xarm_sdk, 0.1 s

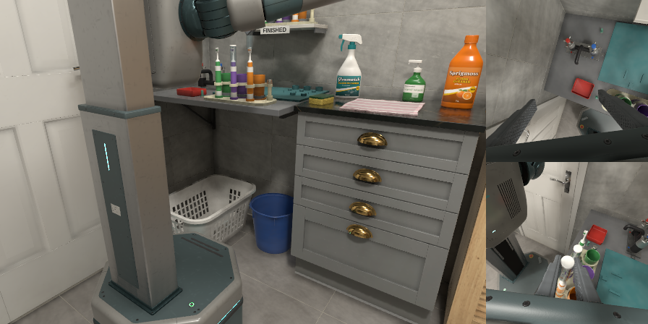R 414 -105 1152, -24 70 -67, 95 32 0, 25. L 497 262 1335, 7 31 -95, 42 -87 -25, 128. Base. Camera -654 -836 1093, 76 55 -35, 58 -81 -1
right.set_servo_cartesian([413.7, -104.9, 1151.8, 180.0, -47.6, 108.9])
right.set_gripper_position(169)
left.set_servo_cartesian([497.0, 262.0, 1334.8, -165.0, -11.3, 22.9])
left.set_gripper_position(850)
base.move(0.0, 0.0, 0.0)

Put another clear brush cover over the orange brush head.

right.set_servo_cartesian([414.9, -105.5, 1117.0, 180.1, -47.6, 108.8])
right.set_gripper_position(149)
left.set_servo_cartesian([497.2, 261.7, 1334.7, -165.1, -11.3, 22.9])
